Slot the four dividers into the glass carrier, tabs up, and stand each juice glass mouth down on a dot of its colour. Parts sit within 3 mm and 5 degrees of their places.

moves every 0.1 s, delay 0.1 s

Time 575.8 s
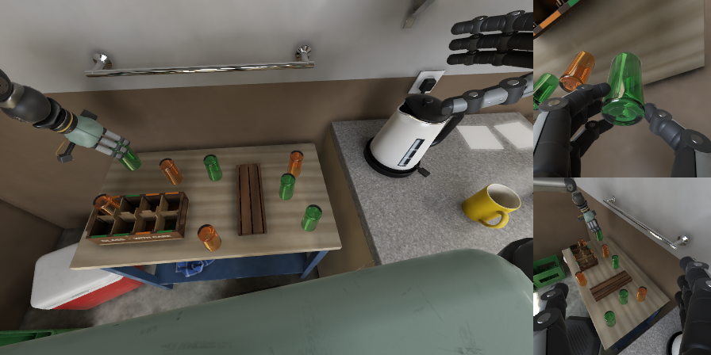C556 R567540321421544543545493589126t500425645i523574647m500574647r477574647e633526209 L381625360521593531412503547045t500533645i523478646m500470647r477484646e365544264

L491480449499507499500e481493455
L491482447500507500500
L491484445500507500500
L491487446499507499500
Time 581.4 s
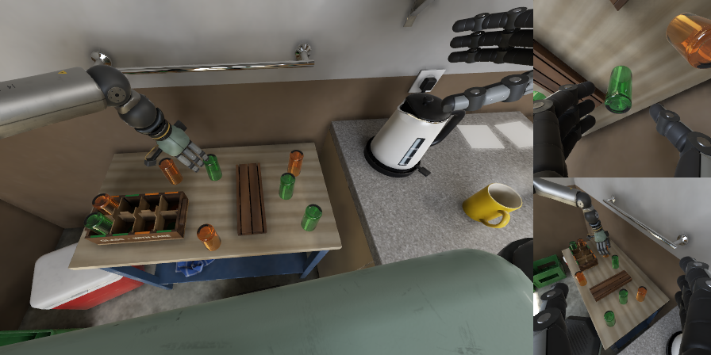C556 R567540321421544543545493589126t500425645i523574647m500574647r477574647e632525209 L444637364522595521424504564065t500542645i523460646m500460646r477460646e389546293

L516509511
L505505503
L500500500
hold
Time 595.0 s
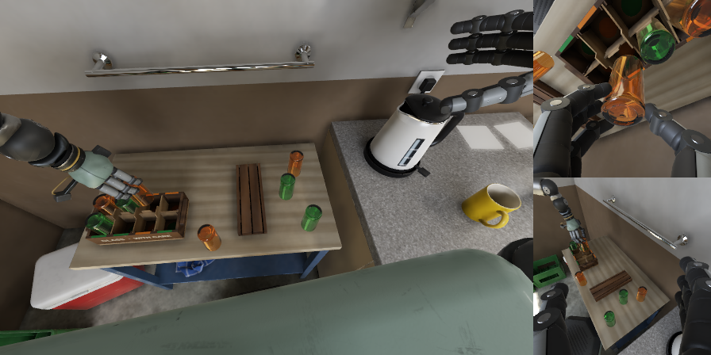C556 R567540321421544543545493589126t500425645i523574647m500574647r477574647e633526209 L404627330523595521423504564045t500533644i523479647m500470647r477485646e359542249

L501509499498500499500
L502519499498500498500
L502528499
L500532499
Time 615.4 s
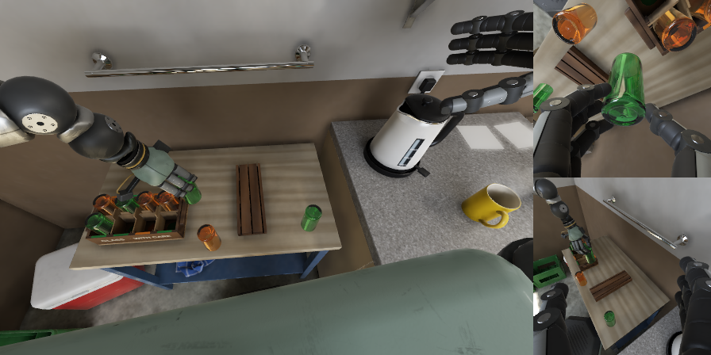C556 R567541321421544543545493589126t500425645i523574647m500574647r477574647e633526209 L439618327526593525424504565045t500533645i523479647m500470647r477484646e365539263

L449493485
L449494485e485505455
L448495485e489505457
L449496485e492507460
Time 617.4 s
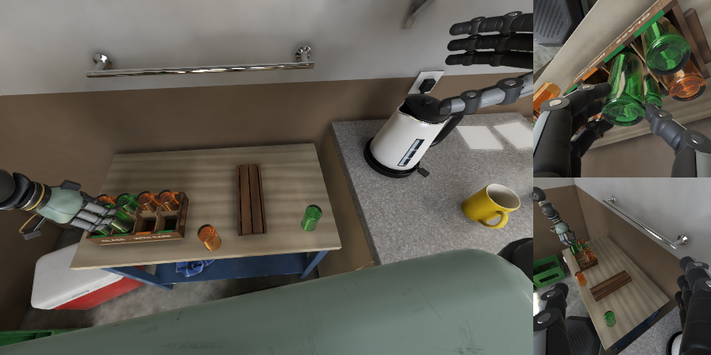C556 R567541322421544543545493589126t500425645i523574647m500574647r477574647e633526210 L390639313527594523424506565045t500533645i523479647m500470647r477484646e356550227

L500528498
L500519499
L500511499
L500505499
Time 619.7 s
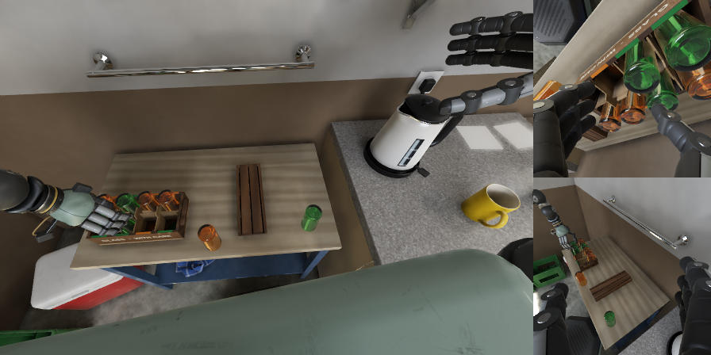C556 R567541322421544543545493589126t500425645i523574647m500574647r477574647e633526210 L400635311526594523424505565066t500544645i523460647m500460647r477460647e356550229

L552494492499500501500
L552497492499500501500
L552500491499500501500
L552502491
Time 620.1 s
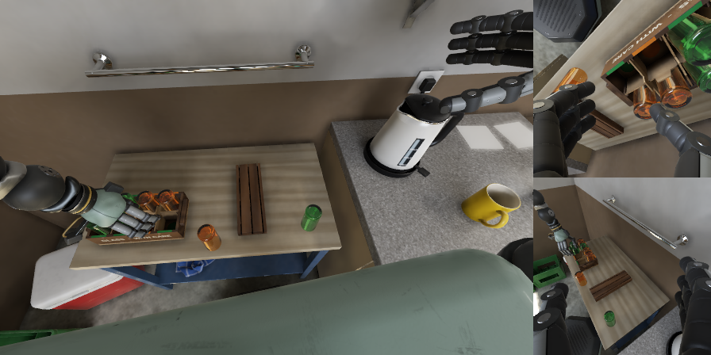C556 R567541322421544543545493589126t500425645i523574647m500574647r477574647e633526210 L423633308524595521424505564065t500542645i523460647m500460647r477460647e357546243

L552503491500500501500e516494551
L552506491499500501500e521495556
L550509492499500501500e527499558
L544513492e529505553
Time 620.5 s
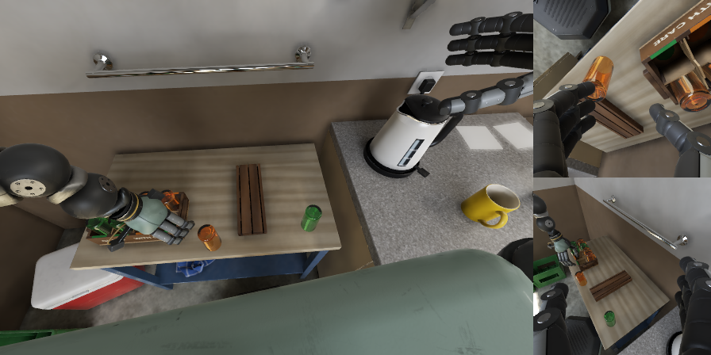C556 R567540322421544543545493589126t500425645i523574647m500574647r477574647e633526210 L445635305522595520424504564064t500542645i523460647m500460647r477460647e366545267

L532514494e523508538
L518513496500500500500e515509523
L507506497e507505510
Le501501500
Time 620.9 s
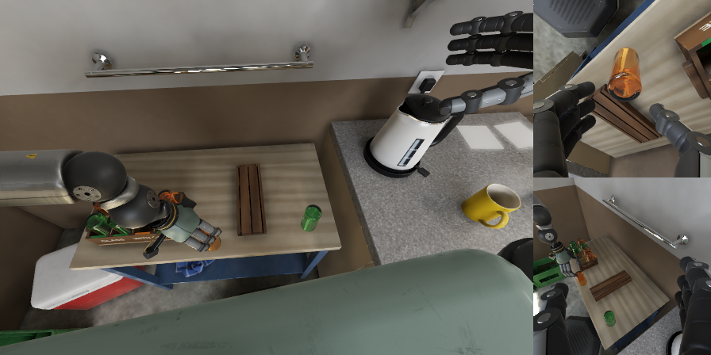C556 R567541321421544543545493589126t500425645i523574647m500574647r477574647e632526209 L458641303521596520424504564064t500542645i523460647m500460647r477460647e373548278

hold
hold
hold
hold
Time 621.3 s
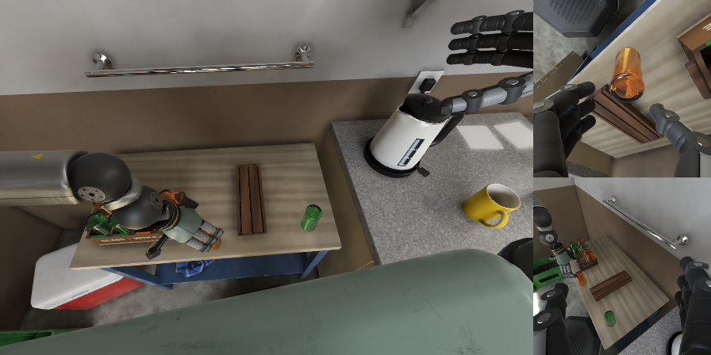C556 R567541321421544543545493589126t500425645i523574647m500574647r477574647e633526210 L458640303522596520424504564064t500542645i523460647m500460647r477460647e373548278

L499500500
hold
L499500499
hold
hold
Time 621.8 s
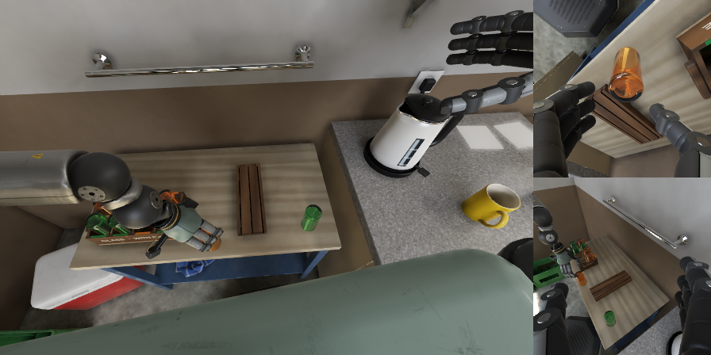C556 R567541321421544543545493589126t500425645i523574647m500574647r477574647e633526210 L457641303522596520424504564064t500542645i523460647m500460647r477460647e373548278

L499510499t500497500i500503500m500503500r500503500
L498520499t500495500i500505500m500505500r500505500
L498522499i500505500m500505500
L499519499t500495500i500505500m500505500r500505500
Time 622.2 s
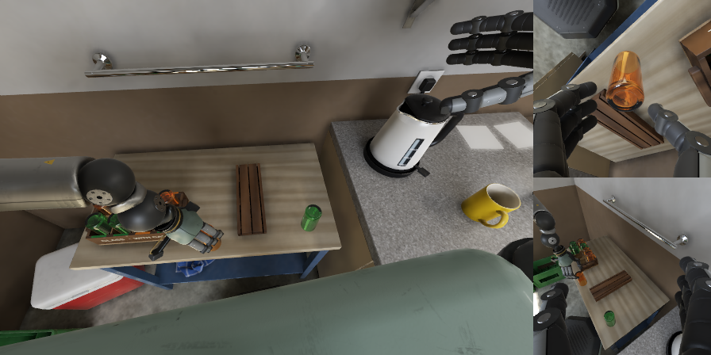C556 R567541321421544543545493589126t500425645i523574647m500574647r477574647e633526210 L457647303522596520424504564058t500539645i523464647m500464647r477464647e373553277

L500512499t500495500i500505500m500505500r500505500
L500506499t500495500i500505500m500505500r500505500
Lt500495500i500505500m500505500r500505500
Lt500500499i500505500m500505500r500505500
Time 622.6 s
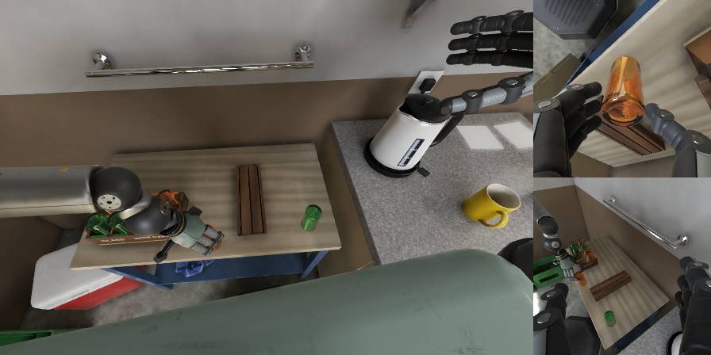C556 R567541321421544543545493589126t500425645i523574647m500574647r477574647e633526209 L457651303522596520424504564049t500535645i523470647m500469647r477470647e373556277

Lt500501500i500505500m500501500r500505500
Li500506500r500505500
Li500506500r500505500
Li500506500r500505500
Li500506500r500505500
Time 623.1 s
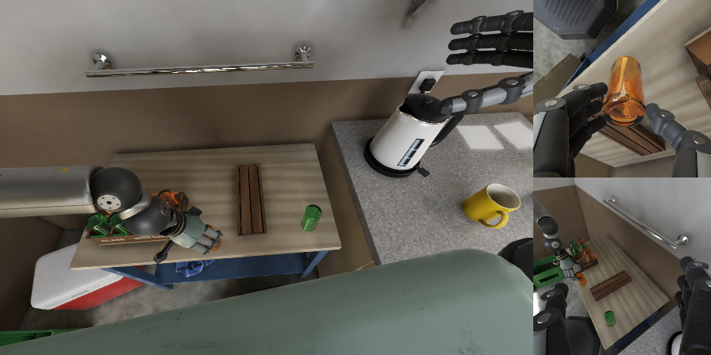C556 R567541321421544543545493589126t500425645i523574647m500574647r477574647e633526209 L457651303522596520424504564050t500536645i523476647m500469647r477475647e373556277

Li500506500r500505500
Li500501500r500505500
Lr500505500
Lr500505500
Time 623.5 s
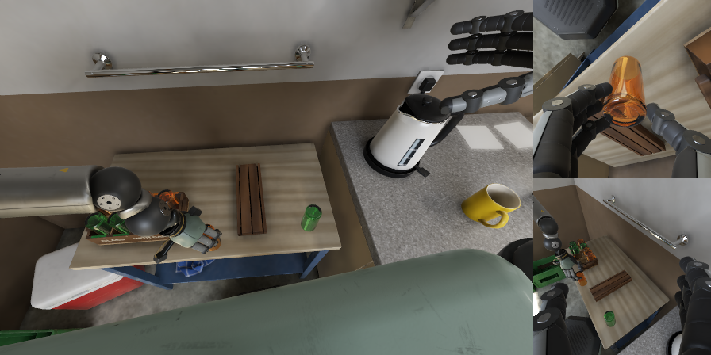C556 R567541321421544543545493589126t500425645i523574647m500574647r477574647e633526210 L457651303522596520424504564050t500537645i523479647m500469647r477481647e373556277

L499500499i500502500m500501500r500501500
Lt500490498i500506498m500505499r500504498
Lt500482496i500510497m500509498r500507497
L500500499t500476493i500512496m500512497r500510496
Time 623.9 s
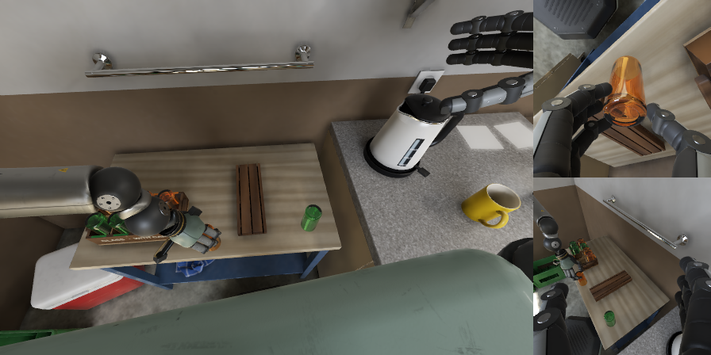C556 R567541321421544543545493589126t500425645i523574647m500574647r477574647e633526210 L457651303522596520424504564048t500536645i523480647m500471647r477483646e373556277

Lt500478494
Lt500478494i500513496m500513497r500511497
hold
L499492499
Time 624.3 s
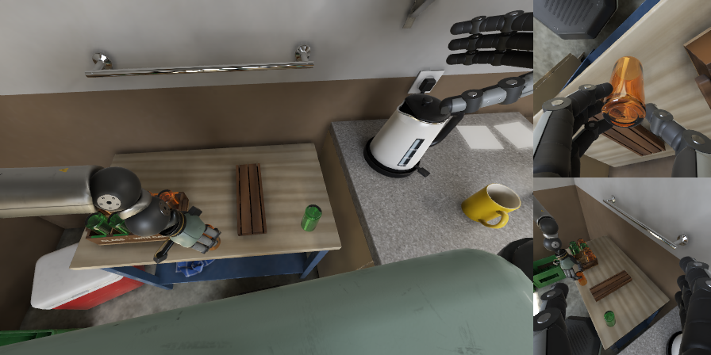C556 R567541321421544543545493589126t500425645i523574647m500574647r477574647e633526210 L457651303522596520424504564045t500534644i523481647m500471647r477484646e373556277

L497480500e497483499
L489469502
L478462504
L468463505
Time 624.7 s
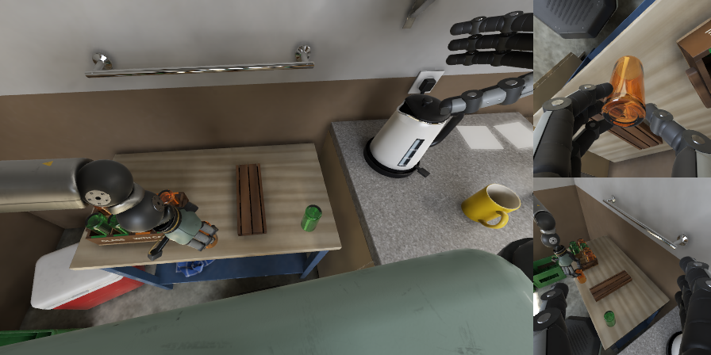C556 R567541321421544543545493589126t500425645i523574647m500574647r477574647e633526209 L455644303522596520424504564045t500534644i523481647m500471647r477484646e371550275

L462468507
L457474508
L454479509
L453483510
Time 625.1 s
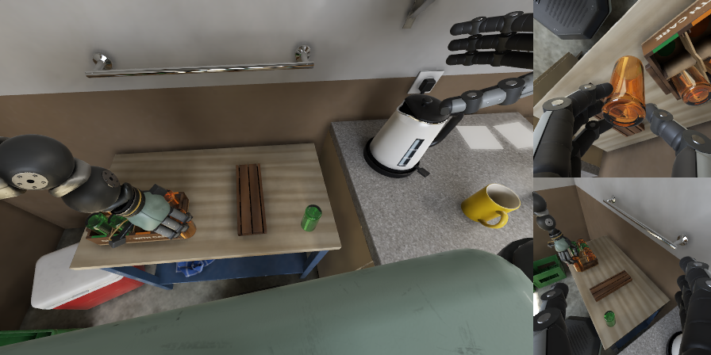C556 R567541321421544543545493589126t500425645i523574647m500574647r477574647e633526210 L437629307522596520424504564045t500534644i523481647m500471647r477484646e360543253

L453487510
L453492509500500500500
L453496510
L458502508
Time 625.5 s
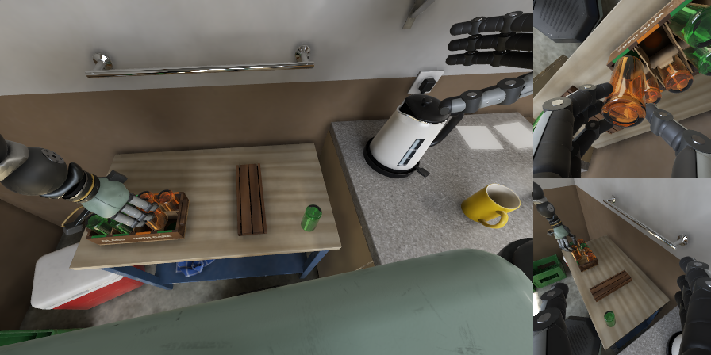C556 R567541322421544543545493589126t500425645i523574647m500574647r477574647e633526210 L417625311522595520424504565045t500534644i523481647m500471647r477484646e357545239

L471508506
L485509502e500499497
L494504500
hold
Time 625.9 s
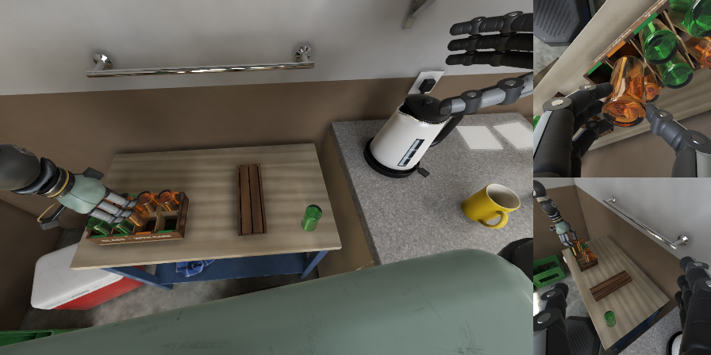C556 R567541322421544543545493589126t500425645i523574647m500574647r477574647e633526210 L405628314522595520424504565045t500534644i523481647m500471647r477484646e356545236

L501499499
hold
L501504499499500499500
L502512499498500497500
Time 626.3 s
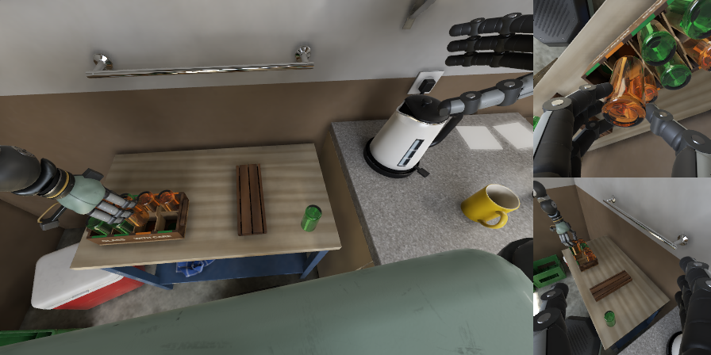C556 R567541322421544543545493589126t500425645i523574647m500574647r477574647e633526210 L405628314522595520424504565045t500534644i523481647m500471647r477484646e356546236

L502521500498500496500
L501529500
L500533499
L500533498
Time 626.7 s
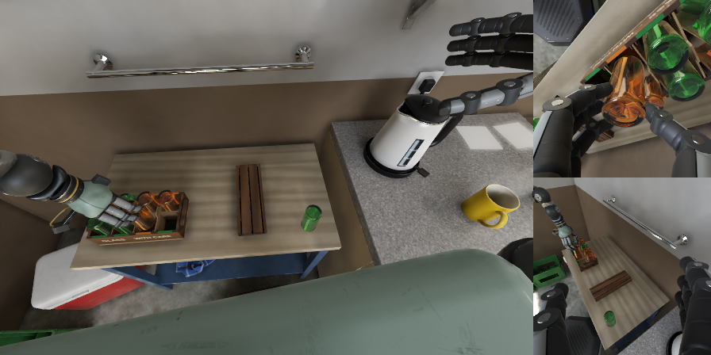C556 R567541322421544543545493589126t500425645i523574647m500574647r477574647e633526210 L406639314526595517424509564045t500534644i523481647m500471647r477484646e357549239

L500526498
L500517498
L500508499
L500502499
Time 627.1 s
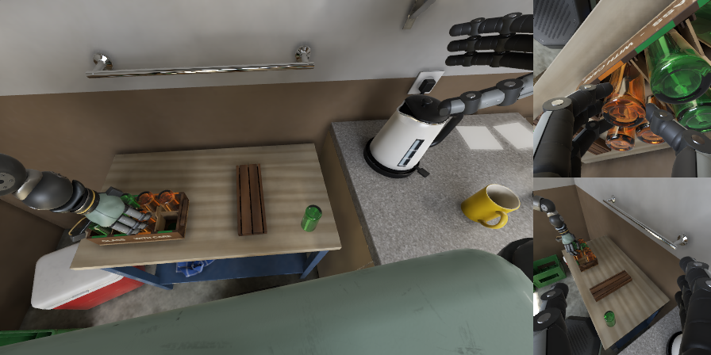C556 R567541321421544543545493589126t500425645i523574647m500574647r477574647e633526210 L406649314526595517424509564045t500534644i523481647m500471647r477484646e357551241

hold
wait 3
L501499499
hold
L501498499
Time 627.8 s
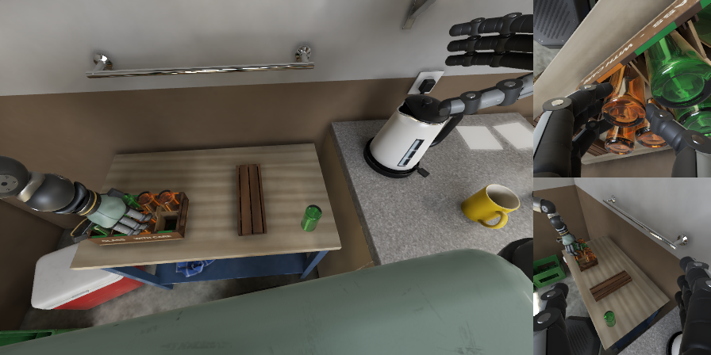C556 R567541322421544543545493589126t500425645i523574647m500574647r477574647e633526210 L406650314526595518424509564045t500534644i523481647m500471647r477484646e357552241

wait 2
L499499499
hold
L499499499
hold
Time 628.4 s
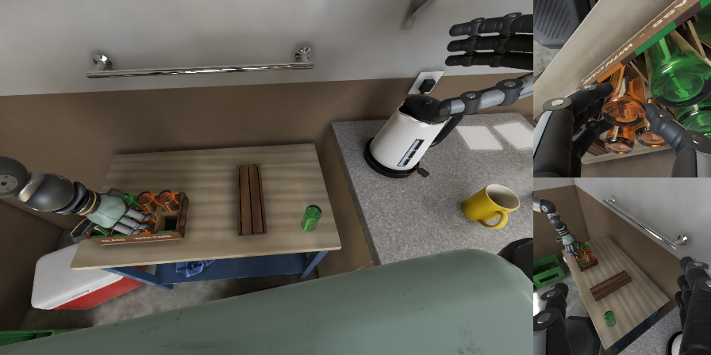C556 R567541321421544543545493589126t500425645i523574647m500574647r477574647e633526210 L406649314526595518424509564045t500534644i523481647m500471647r477484646e357551240

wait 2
Lt500489498i500507498m500507499r500505498
Lt500499500i500501500m500501500r500501500
Lt500501500i500499500m500499500r500499500
hold
Lt500500499i500499500m500499500r500499500
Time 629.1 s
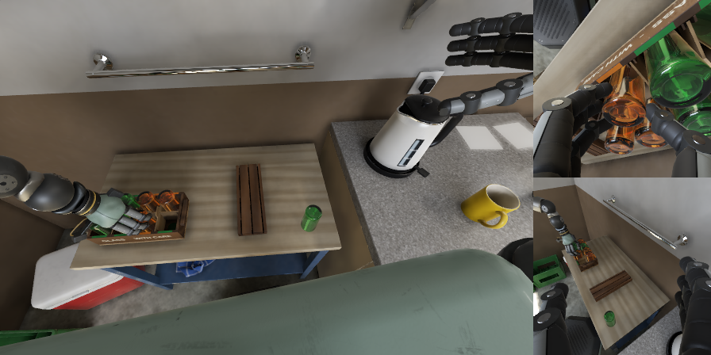C556 R567541321421544543545493589126t500425645i523574647m500574647r477574647e633526210 L406649314526595518424509564049t500536645i523479647m500470647r477483647e357551240

Lt500501500i500499500m500499500r500499500
Lt500504500i500495500m500495500r500495500
Lt500509500i500487499m500492499r500486499
Lt500512500i500482499m500490500r500480499
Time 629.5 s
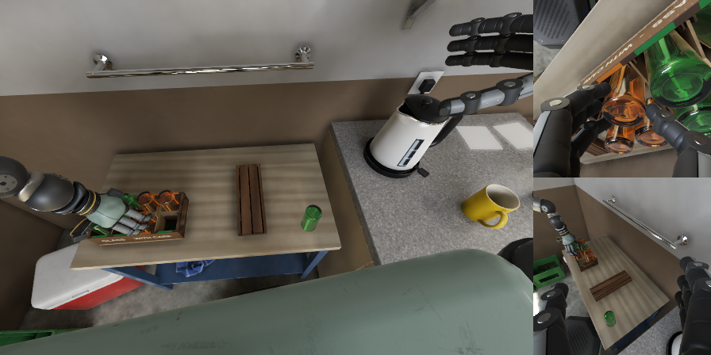C556 R567541322421544543545493589126t500425645i523574647m500574647r477574647e633526210 L406649314526595518424509564053t500538645i523476647m500467647r477480647e357551240

L500492499t500508501m500493500r500481500
L500479499t500503500m500497500r500488500
L510470500t500499500r500495500
L528470500t500498500m500501500e503489510
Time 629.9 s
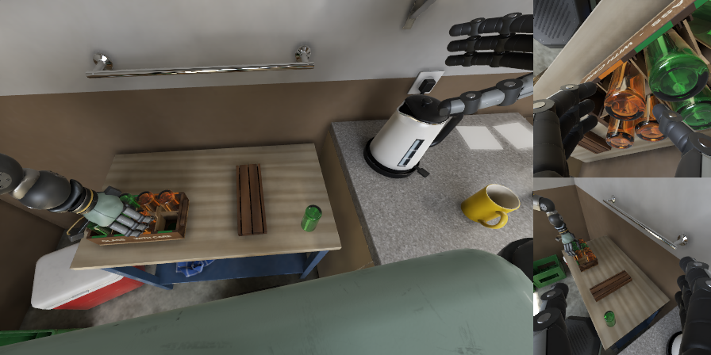C556 R567541322421544543545493589126t500425645i523574647m500574647r477574647e633526210 L406644314526595518424509564069t500546645i523461646m500459647r477461646e357550239

L543475501t500497500e504487522
L550482502500500501500t500497500
L553488502501500501500t500497500
L554492501
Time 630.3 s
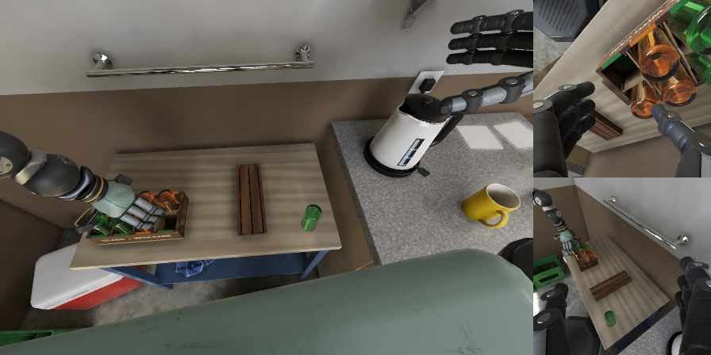C556 R567541322421544543545493589126t500425645i523574647m500574647r477574647e633526210 L425634315525595518424508564066t500544645i523460646m500460647r477460646e360545252

L555493500
L554494501501500499500e523492546
L554495501t500499500e529491548
L554496501501500500500
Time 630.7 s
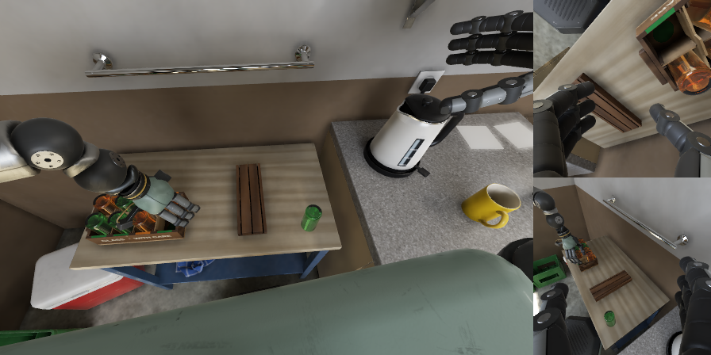C556 R567541321421544543545493589126t500425645i523574647m500574647r477574647e633526210 L448631316525595519424507564065t500543645i523460646m500460647r477460646e370542272

L555497501501500500500
L554498501501500500500
L554499501e547497543
L554499501501500500500e550496539
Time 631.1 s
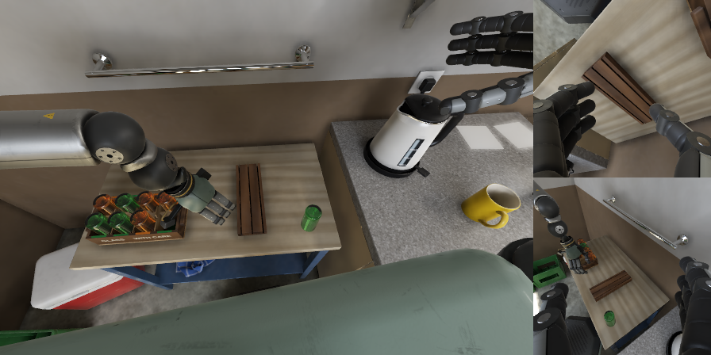C556 R567541321421544543545493589126t500425645i523574647m500574647r477574647e633526209 L472631316525595520424506564064t500542645i523460646m500460647r477460646e388541292

L554500501502500500500e554499535
L554501500e555501530
L554502501e555502525
L554503501501500500500e557504521
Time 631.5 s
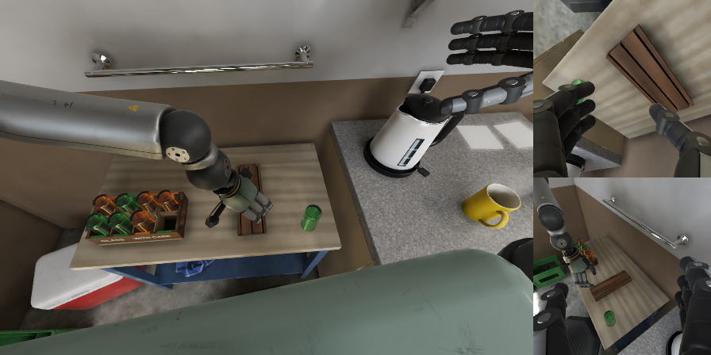C556 R567541321421544543545493589126t500425645i523574647m500574647r477574647e632526209 L496631317524595521424505564064t500542645i523460646m500460647r477460646e412540306

L553504500e556505516
L553505500e555505511
Re501500501 L552508501501500499500
L552511501502500499500
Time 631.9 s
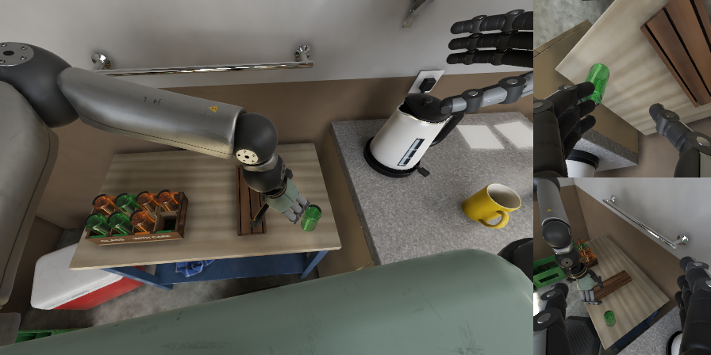C556 R567540321421544543545493589126t500425645i523574647m500574647r477574647e632525209 L519633318524595522424505564064t500542645i523460646m500460647r477460646e436541311

L543514500
L529518499501500500500
L516514500
hold
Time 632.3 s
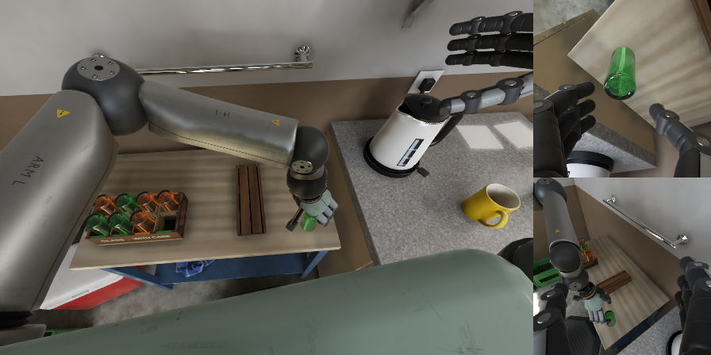C556 R566541321421544543545493589126t500425645i523574647m500574647r477574647e632526209 L536641319524594523423504564064t500542645i523460646m500460647r477460646e450548311

L499500499
hold
hold
hold
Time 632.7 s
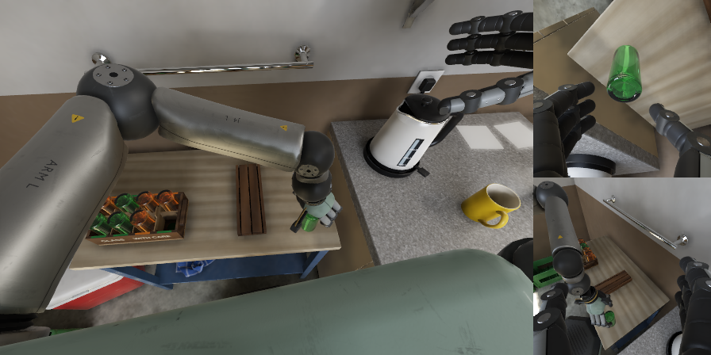C556 R566541321421544543545493589126t500425645i523574647m500574647r477574647e632526209 L536641319524594523423504564064t500542645i523460646m500460647r477460646e451548311

hold
hold
hold
L498509499t500496500i500504500m500504500r500503500
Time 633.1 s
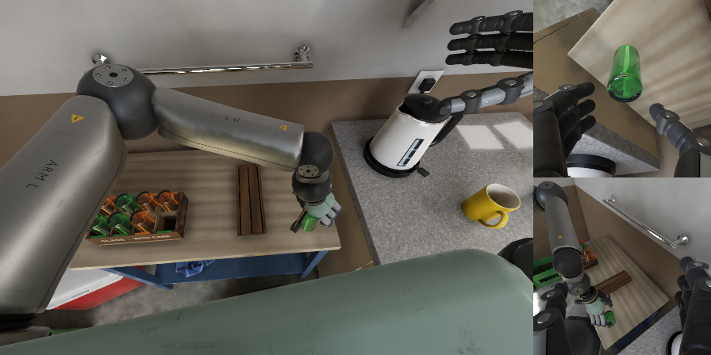C556 R567541321421544543545493589126t500425645i523574647m500574647r477574647e632526209 L536641319524594523423504564064t500542645i523460646m500460647r477460646e450548311

L498519499t500495500i500505500m500505500r500505500
L499521499t500495500m500505500
L500517500t500495500i500505500m500505500r500505500
L499512499t500495500i500505500m500505500r500505500
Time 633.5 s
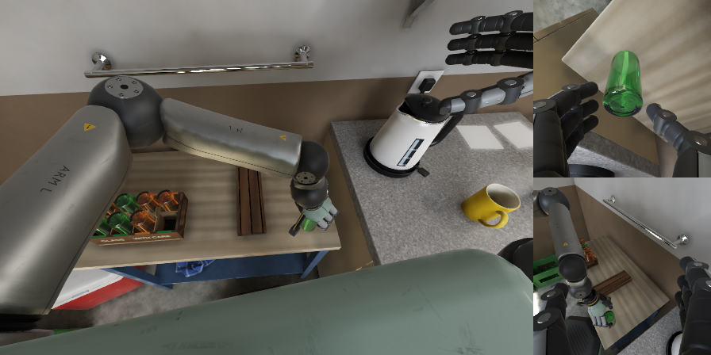C556 R567541321421544543545493589126t500425645i523574647m500574647r477574647e632526209 L536650319524594523423504564055t500537645i523465646m500465647r477465646e451554311

L499506499t500495500m500505500r500505500
L499502499t500495500i500505500m500505500r500505500
Lt500498500i500505500m500500499r500505500
Lt500501500r500505500
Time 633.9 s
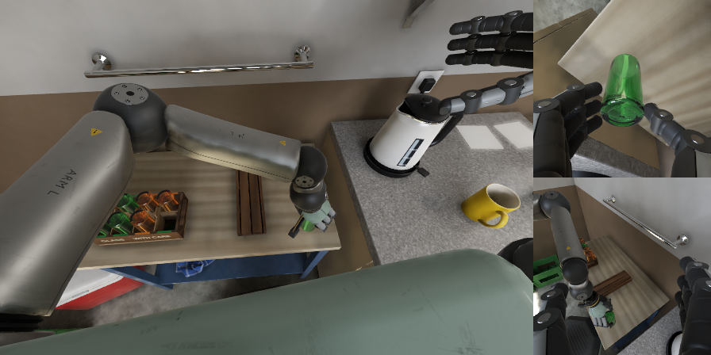C556 R567541321421544543545493589126t500425645i523574647m500574647r477574647e632526209 L536651319524594523423504564048t500534645i523470646m500468647r477470647e451555311

Lt500501500i500504500r500505500
Li500504500r500505500
Li500504500m500500501r500505500
Li500504500r500505500
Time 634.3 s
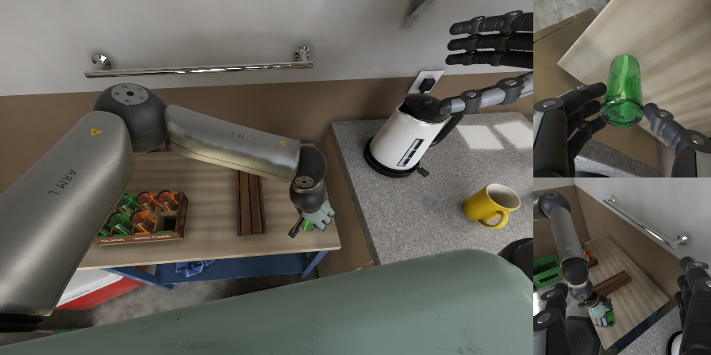C556 R567541321421544543545493589126t500425645i523574647m500574647r477574647e632526209 L536652319524594523423504564050t500535645i523474646m500467646r477475646e451555311

Li500504500r500505500
Li500504500r500505500
Li500504500r500499500
Lt500499500i500499500m500501500r500501500
Lt500490498i500502499m500505499r500504499
